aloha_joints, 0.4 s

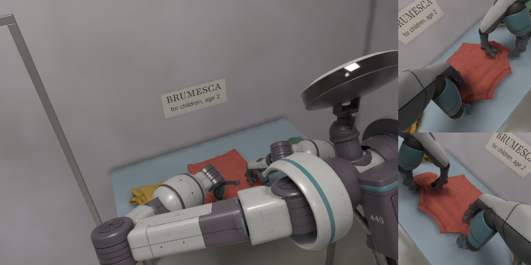R joints 67 31 -61 132 18 -97 59, 550 22 38, 1 0 -100, 97 22 1, 47, tips 22 24 153, 30 92 154, 6 91 154. L joints 101 71 -96 133 40 -52 54, 568 209 36, 1 0 -100, -91 41 -1, 47, tips 21 -24 153, 30 -91 154, 6 -91 154. Torso joints 421. Base. Camera -385 609 1030, 80 -30 -53, -42 -90 -13
[1.764, 1.234, -1.671, 2.327, 0.698, -0.909, 0.937, 0.39, 0.021, -0.024, 0.153, 0.030, -0.091, 0.154, 0.006, -0.091, 0.154, 1.162, 0.534, -1.071, 2.308, 0.320, -1.700, 1.028, 0.39, 0.022, 0.024, 0.153, 0.030, 0.092, 0.154, 0.006, 0.091, 0.154, 0.421, 0.000, 0.000, 0.000]

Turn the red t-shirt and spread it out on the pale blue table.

[1.762, 1.239, -1.670, 2.332, 0.698, -0.911, 0.937, 0.40, 0.021, -0.024, 0.153, 0.030, -0.091, 0.154, 0.006, -0.092, 0.154, 1.160, 0.535, -1.070, 2.314, 0.320, -1.704, 1.030, 0.39, 0.021, 0.024, 0.153, 0.030, 0.092, 0.155, 0.006, 0.092, 0.154, 0.421, 0.000, 0.000, 0.000]
